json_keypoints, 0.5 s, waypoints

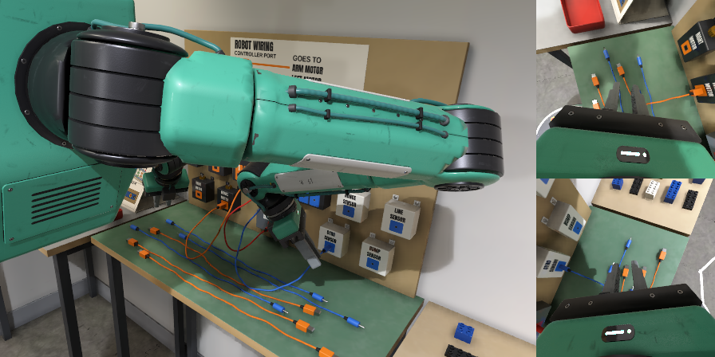R 481 -245 952, 30 -49 -81, -86 -51 -1, 22. L 471 245 933, 25 53 -81, 91 -42 0, 22. Base. Camera -146 -589 1385, 75 57 -35, 62 -79 5
{"right": {"points": [444.8, -186.2, 1049.8, 499.2, -234.7, 952.2, 463.3, -256.2, 951.9]}, "left": {"points": [441.5, 181.9, 1030.1, 490.3, 236.6, 932.8, 452.3, 254.2, 932.7]}, "base": [0.0, 0.0, 0.000]}

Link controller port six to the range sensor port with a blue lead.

{"right": {"points": [457.5, -240.5, 977.9, 490.3, -305.3, 880.1, 449.1, -312.2, 879.8]}, "left": {"points": [461.3, 176.3, 970.4, 491.8, 242.8, 873.1, 450.3, 248.5, 872.9]}, "base": [-0.1, 0.0, 0.000]}
